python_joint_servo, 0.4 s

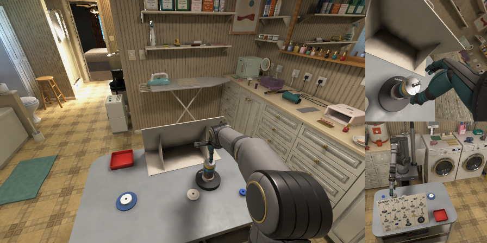R joints 37 13 27 101 -19 32 20, 539 -105 1036, 0 0 -100, 94 -33 -1, 72, tips 13 -3 104, 18 81 105, 3 81 105. Torso joints 541. Base. Camera 27 139 1537, 84 -19 -51, -22 -98 0
arm.servo_j([0.641, 0.220, 0.476, 1.765, -0.330, 0.562, 0.352])
arm.gripper.move(0.072)
arm.move_thumb(0.013, -0.003, 0.104)
arm.move_index(0.018, 0.081, 0.105)
arm.move_middle(0.003, 0.081, 0.105)
torso.move(0.541)
base.move(0.000, 0.000, 0.000)

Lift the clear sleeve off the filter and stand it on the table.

arm.servo_j([0.584, 0.279, 0.416, 1.843, -0.435, 0.435, 0.454])
arm.gripper.move(0.071)
arm.move_middle(0.003, 0.082, 0.105)
